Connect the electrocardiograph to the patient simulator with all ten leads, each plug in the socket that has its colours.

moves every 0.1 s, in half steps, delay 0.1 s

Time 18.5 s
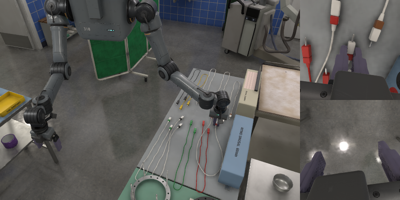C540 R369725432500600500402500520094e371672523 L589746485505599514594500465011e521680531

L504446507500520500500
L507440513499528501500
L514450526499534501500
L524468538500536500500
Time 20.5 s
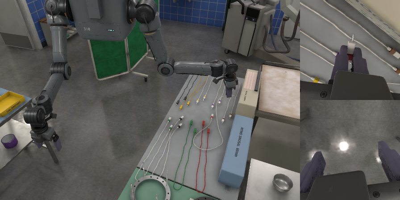C540 R369725432500600500402500520094e371672523 L618731533514599499493500400011e521682544

L531500554500534500500
L532502553500534500500
L538512544500532500500
L541522533501526499500
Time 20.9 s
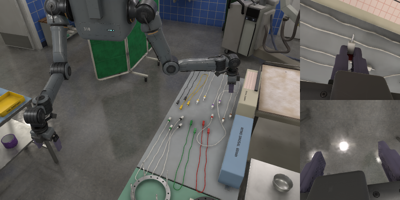C540 R369725432500600500402500520094e371672523 L624731543513599496470500405011e526680544

L532526516501516499500
L521526502
L509516497
hold
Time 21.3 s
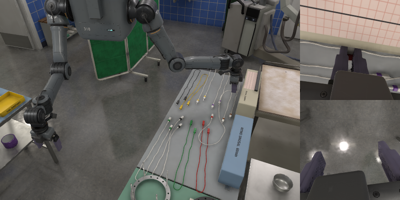C540 R369725432500600500402500520094e371672523 L631737547513599495457500410011e534676546

L500502500
hold
hold
L504498499497500497500
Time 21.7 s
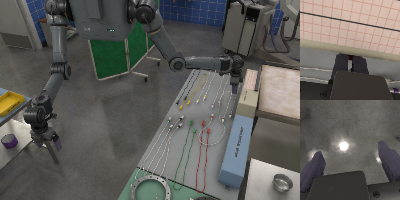C540 R369725432500600500402500520094e371672523 L631737547513599495457501409011e534676546

L507498496496500496500
L511498494
L514498494499500499500
L518496493
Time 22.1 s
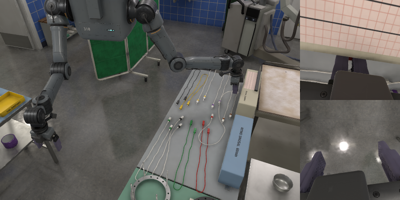C540 R369725432500600500402500520094e371672523 L632737547514599493458500409011e535675545

L520494492499500496500
L520494492
L521492490497500494500
L524492490
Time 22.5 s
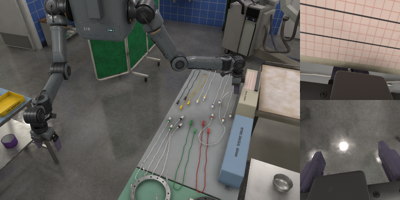C540 R368725433500600500402500520094e371672523 L634738546514599492458499409011e537674545

L527490487499500493500
L526490489
hold
L510494496499500496500
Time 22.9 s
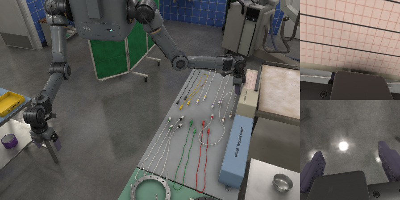C540 R368725433500600500402500520094e371672523 L635738545514599492458499409011e538673545

L499496501500500497500
L496498501
L496498501500500500500
hold
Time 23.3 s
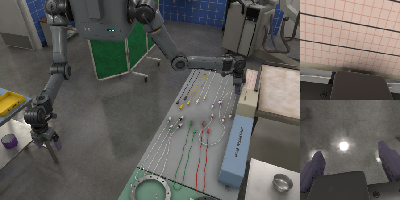C540 R369725432500600500402500520094e371672523 L635738545515599493458500409011e537674545

hold
L497498500500500500510
L496498501500500500507
hold
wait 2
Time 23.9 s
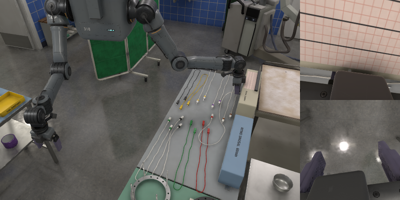C540 R369725432500600500402500520094e371672523 L635737545515599493458500409016e537674545

hold
L499490501
L494472503
L483464497500496500500
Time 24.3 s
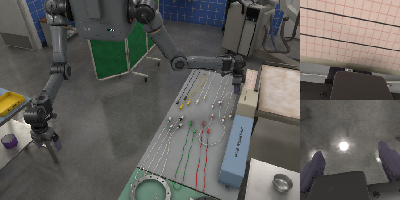C540 R369725432500600500402500520094e371672523 L634735546515599493458500409018e536675545

L473464484500486500500
L466474469499478501500
L462488456499470501500
L458498449501466501500
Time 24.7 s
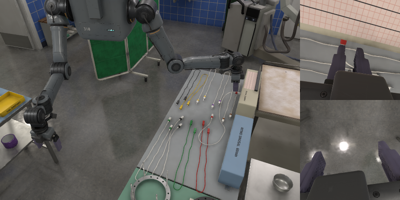C540 R369725432500600500402500520094e371672523 L629729542516599494466499406018e530678543

L458500446501466501500
L459500447499464501500
L461500449499464501500
L461500449500466500500
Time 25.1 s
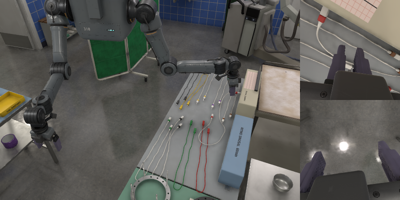C540 R369725432500600500402500520094e371672523 L619728529516599499496499400018e521682543

L461500449501466501500
L459500447500464503500
L459502447499464501500
L459502447500466500500
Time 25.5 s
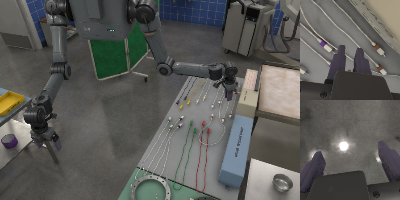C540 R369725432500600500402500520094e371672523 L610728518515599503523500403018e518683546

L459500447500466500500
L462498447499466501500
L462498447499466501500
L459500447500464500500
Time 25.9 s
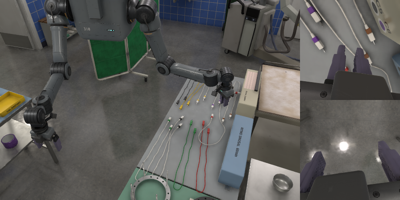C540 R369725432500600500402500520094e371672523 L601729506513599507548499412018e519682547

L459500447500464500500
L459500447499466501500
L459500447499466501500
L459500447499464501500
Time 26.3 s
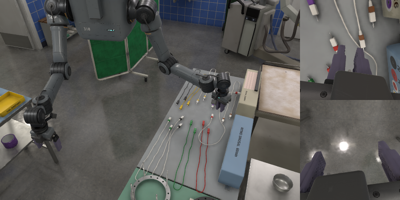C540 R369725432500600500402500520094e371672523 L592729495511599510570499428018e523681546

L461500449499464501500
L462498447499466501500
L459500447499466501500
L461500449500466500500
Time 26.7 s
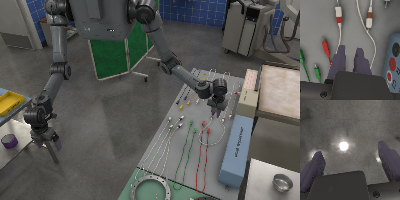C540 R369725432500600500402500520094e371672523 L584728483508599512586499450018e526679541

L461500449500466500500
L469498457499472501500
L476498470499480501500
L486500483500488500500
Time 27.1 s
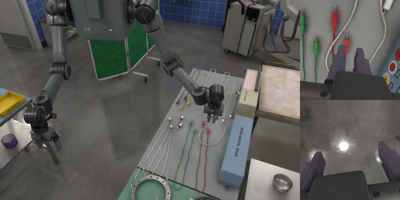C540 R369725432500600500402500520094e371672523 L576728474505599513595500469018e528678536

hold
hold
hold
L499520499
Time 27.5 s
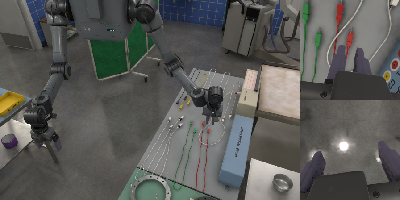C540 R369725432500600500402500520094e371672523 L575728471504599513597499474018e528678535

L499542499
L499560499501500501500
L500568497
L501558499
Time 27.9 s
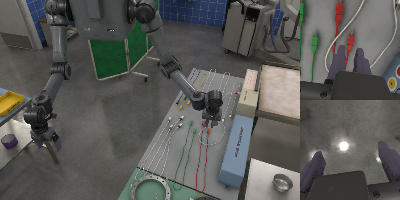C540 R369725432500600500402500520094e371672523 L575738471503599514597501474018e521680528

L500540503
L500520503
hold
hold
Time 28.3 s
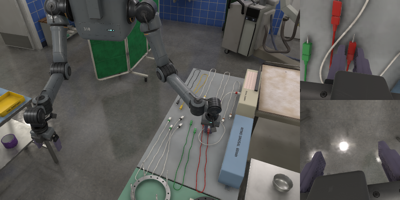C540 R369725432500600500402500520094e371672523 L574746471503599514597500474018e517680526

L500498500500500500482
hold
hold
hold
hold
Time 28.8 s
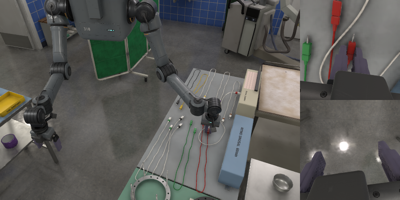C540 R369725432500600500402500520094e371672523 L574746471503599514597500474011e517680526

hold
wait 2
L500482500500506500500
L503464500500512500500
L504450501500522500500
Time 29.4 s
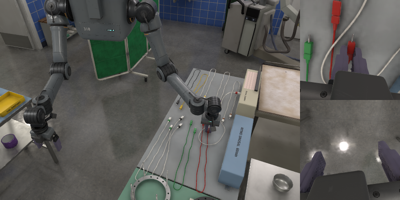C540 R369725432500600500402500520094e371672523 L575742471504599513595500470011e519680529

L504444501499530501500
L506456500499534501500
L508472500500536500500
L511482500500536500500
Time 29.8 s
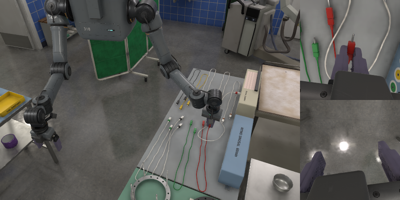C540 R369725432500600500402500520094e371672523 L576732471507599511585500447011e523680535

L513490502500536500500
L513496502500536500500
L511500500500538500500
L513500499500538500500
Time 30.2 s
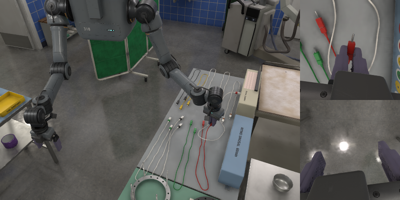C540 R369725432500600500402500520094e371672523 L579731472510599509567500425011e522681536

L513500499500536500500
L513500502500536500500
L513500502500536500500
L513500502500536500500
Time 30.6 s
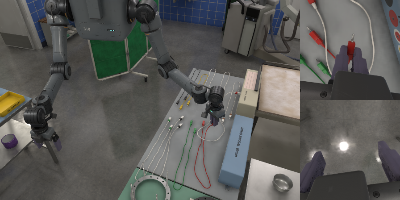C540 R369725432500600500402500520094e371672523 L582731472512599506543500410011e520681536

L513500499499536499500
L513500499499536499500
L513500502500538500500
L513500502500538500500
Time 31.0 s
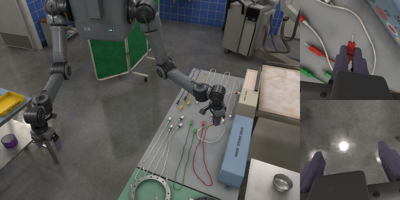C540 R369725432500600500402500520094e371672523 L584731472513599502516500401011e517682536

L513500502500536500500
L514500500500536500500
L514500500500536500500
L513502499500536500500
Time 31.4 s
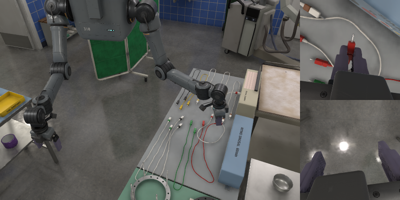C540 R369725432500600500402500520094e371672523 L587731472513599498488500401011e515683534

L514504500500536500500
L520512497500536500500
L526520495500532500500
L526526492500522500500
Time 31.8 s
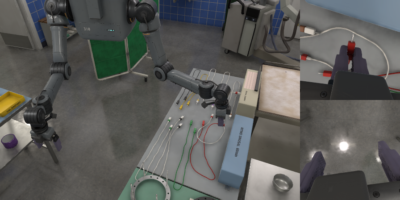C540 R369725432500600500402500520094e371672523 L591733471512599495465500407011e515682532

L520526492499510499500
L511516494
L504506499500500500500
hold
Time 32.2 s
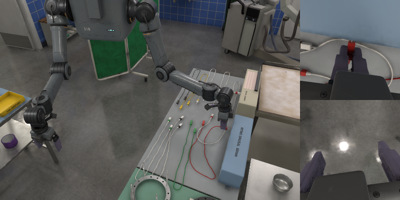C540 R369725432500600500402500520094e371672523 L594738470512599494458500409011e517681529

hold
L501498501
L503496500
L506496497500500497500
L509498494
